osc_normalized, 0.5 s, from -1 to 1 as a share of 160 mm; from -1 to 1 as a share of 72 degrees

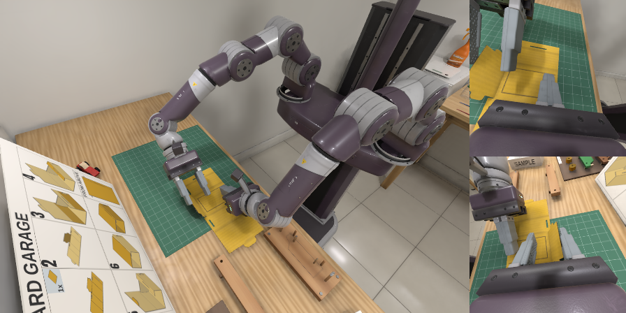R 569 -99 52, 8 82 -57, 99 -10 -1, 48. L 480 -83 20, -7 -83 -56, -100 9 0, 0. Base. Camera 791 235 621, -51 -48 -71, -74 67 8

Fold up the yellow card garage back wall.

[0.013, -0.004, -0.003, -0.006, -0.028, -0.001, 1.00, -0.002, 0.000, 0.001, 0.000, 0.000, 0.000, 0.99, 0.000, 0.000, 0.000]
